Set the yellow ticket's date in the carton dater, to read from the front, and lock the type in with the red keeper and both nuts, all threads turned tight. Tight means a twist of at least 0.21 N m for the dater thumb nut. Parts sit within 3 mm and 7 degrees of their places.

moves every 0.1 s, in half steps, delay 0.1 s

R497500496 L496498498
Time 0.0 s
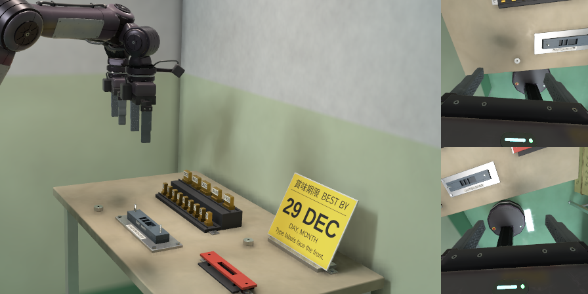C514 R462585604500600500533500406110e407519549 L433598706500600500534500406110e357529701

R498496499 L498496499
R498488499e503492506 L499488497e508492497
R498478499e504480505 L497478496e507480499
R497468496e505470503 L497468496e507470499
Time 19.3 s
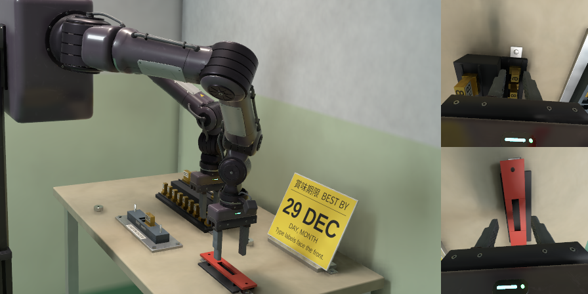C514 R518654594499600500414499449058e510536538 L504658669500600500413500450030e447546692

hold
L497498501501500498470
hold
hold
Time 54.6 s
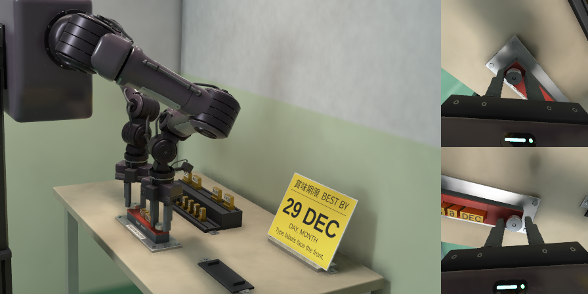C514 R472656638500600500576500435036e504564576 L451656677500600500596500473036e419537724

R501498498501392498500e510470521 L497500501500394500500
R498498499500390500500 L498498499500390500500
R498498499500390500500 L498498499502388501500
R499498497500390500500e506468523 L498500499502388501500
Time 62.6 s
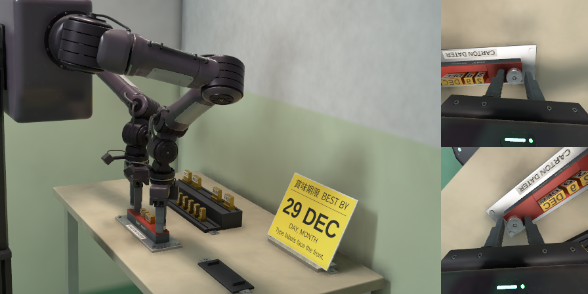C514 R473656638500600499494501600036e508547587 L451656677500600500453500588036e407552726

R500498496500390500500e495464527 L498498499500390500500
R499498497500390500500e495472522 L499498497500390500500
R498498499502390501500e496486512 L499500497500390500500
R499500497502390501500e499498502 L499500497502388501500
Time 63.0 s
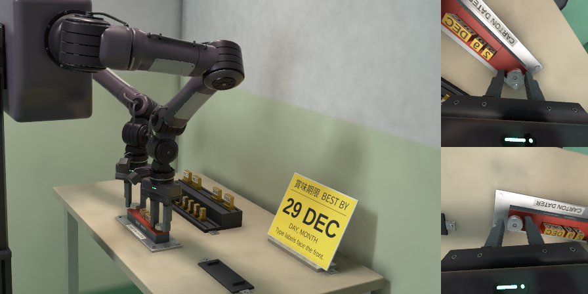C514 R472656638500600499421501562036e507540593 L451656677500600500403500523036e403557726

R499498497500390500500e501502498 L499498497502390501500
R500500496500390500500e499500502 L499498497500390500500
R499500497500390500500e499500502 L498498499500390500500
R498498499500388500500e501502498 L498500499500390500500
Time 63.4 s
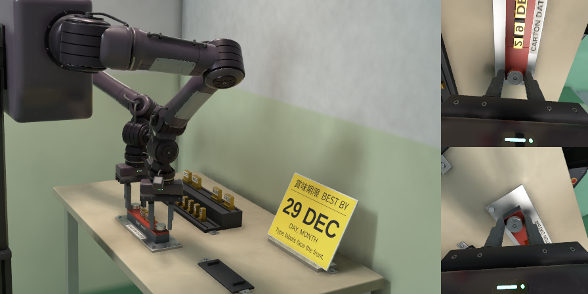C514 R473656638500600500402500483036e507539593 L451656677500600500418500443036e400561725

R498498499500388500500e498498504 L499500497501388498500
R499498497500390500500e498498504 L499500497503388499500
R499500497500390500500e502504496 L499498497500390500500
R499500497502390501500 L499498497500390500500
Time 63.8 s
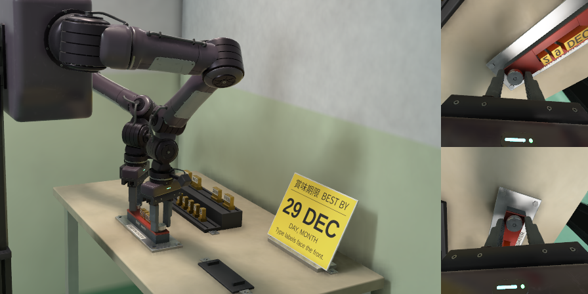C514 R472656639500600499448500415036e507539593 L451656677500600501489501401036e398565723

R499498497500398500464 L499498497500398500464
R499498497500436500500 L499500497500438500500
R499500497500478500500 L498500499500478500500
hold
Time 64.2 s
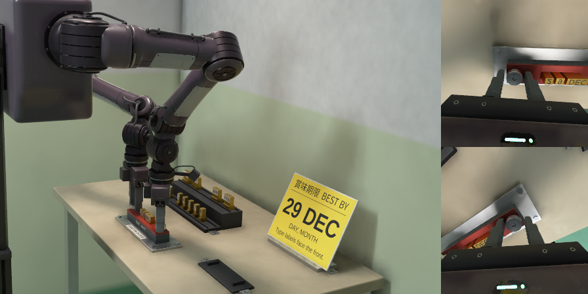C514 R472656638500600500506500400032e506535596 L451656677500600500547500411033e395568722

hold
hold
R500500496500508500500 L499498497500508500500
R500500496500548500500 L499498497500548500500
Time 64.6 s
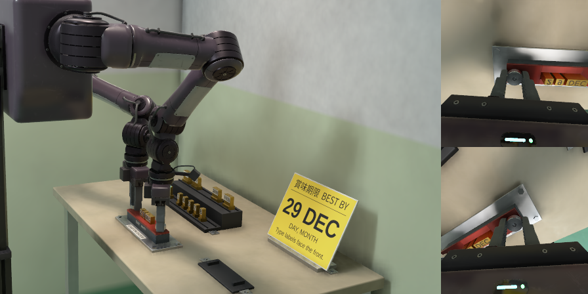C514 R472656639500600500505500400026e506535596 L451656677500600500546500411025e395568722

R500500496500590500500 L499498497500588500500e514482507
R500500496500606500500 L498498499500606500500
R500500496500610500500 L498498499500610500500
R500500496500612500500 L498498499500612500500
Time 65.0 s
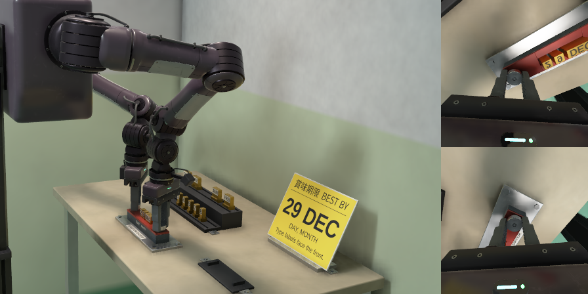C514 R472656639500600500443500418026e507541592 L451656677500600500483500402025e397565723

R500500496500612500500 L498498499500612500500e517478506
R500500496500612500500 L500498500500610500500
R500500496500612500500 L500498500500610500500
R499500497500612500500 L500498500500612500500
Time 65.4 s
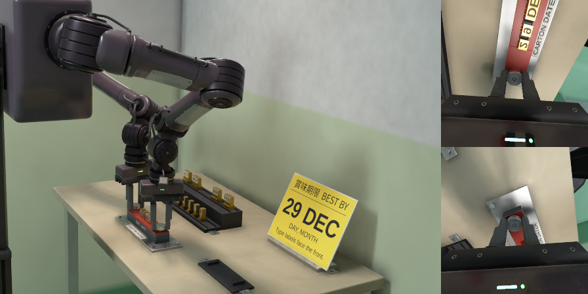C514 R473656638500600500401500488026e508549586 L451656677500600500415500448025e400562724

R498500499500612500500 L500498500500612500500
R500500500500610500500 L500498500500610500500e519478503
R501500498500610500500 L502498501500610500500
R501500498500612500500 L502498501500612500500
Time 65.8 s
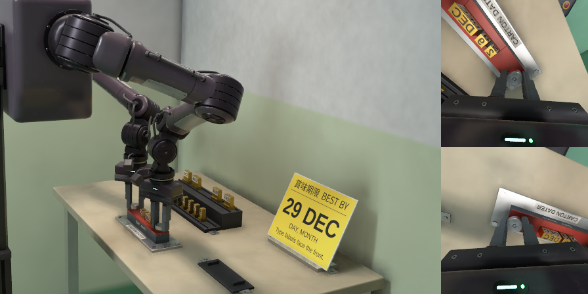C514 R472656638500600500425500566025e507557581 L450656677500600500404500529025e403558725

R501500498500612500500 L502498501500612500500
R501500498500610500500 L502498501500610500500e521476502
R501500498500610500500e497510494 L503498499500610500500
R502500496500610500500e500502496 L503498499500612500500
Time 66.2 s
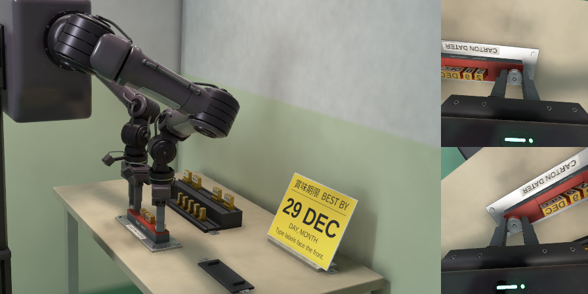C514 R472656638500600500501500600025e504564577 L450656677500600500458500591025e406553726

R502500496500610500500e501498498 L503498499500610500500
R502500496500610500500e501500498 L503498499500610500500
R502500496502610501500e504494502 L503498499500612500500
R500500496502612501500 L504498497500612500500
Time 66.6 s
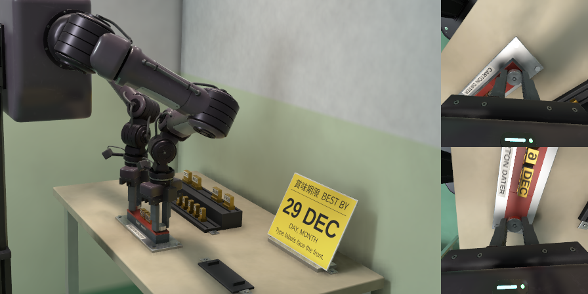C514 R472656639500600499575500566025e504564577 L450656677500600500541500591025e410548726

R500500496500612500500e501500498 L502498496500610500500
R500500496500610500500e500498500 L502498496500610500500
R500500496500610500500e502496501 L502498496500610500500
R500500496500610500500e499502497 L502498496500610500500
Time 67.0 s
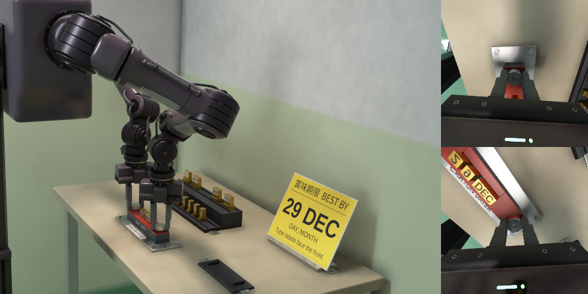C514 R473656639500600500599500487025e504564576 L450656677500600500595500530025e415543725

R500500496500602500500 L502498496500604500500
R498500495500564500500 L500498496500564500500
R498500495500522500500 L500498496500522500500
hold
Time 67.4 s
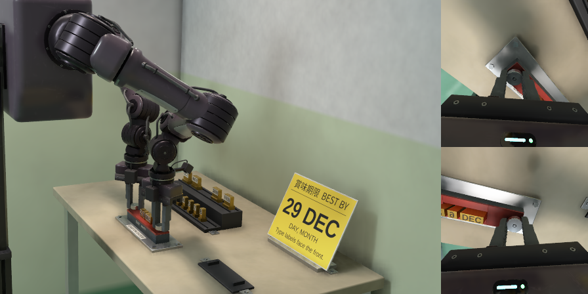C514 R473656639500600500574500433025e503566575 L451656677500600500596500471025e419538724

hold
R498500495500498500511 L500498496500500500511
hold
hold
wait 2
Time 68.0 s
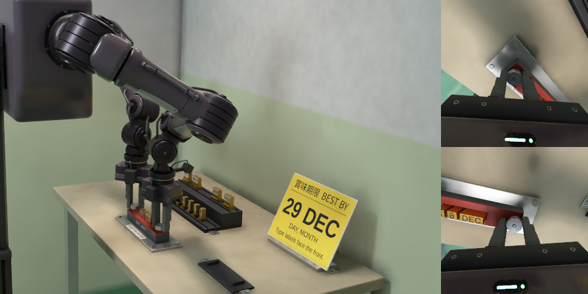C514 R473656638500600499574499433035e503566575 L451656677500600500596500470029e419538724

hold
R497498501500492500500 L498500499500492500500
R497498501500454500500 L498500499500452500500
R498498499500412500500e513474514 L497498501500410500500
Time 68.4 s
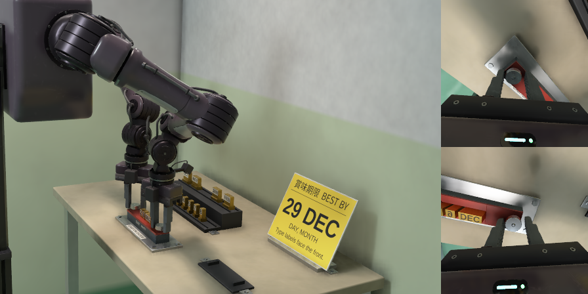C514 R473656638500600500576500435036e503566575 L451656677500600500596500473036e419538724

R499498497500392500500 L497498501500394500500
R498498499500390500500 L498498499500390500500
R498498499500390500500 L499500497502390501500
R499498497500388500500e510466521 L499500497502390501500e487522500
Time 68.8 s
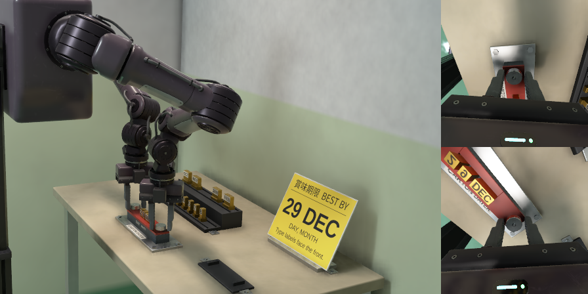C514 R473656638500600499600500504036e506561578 L451656677500600500589500546036e414544726

R499500497500388500500 L499498497501390498500
R499500497500390500500 L498498499501390498500
R498498499500390500500e507466522 L498500499500390500500
R498498499500390500500 L499500497500390500500
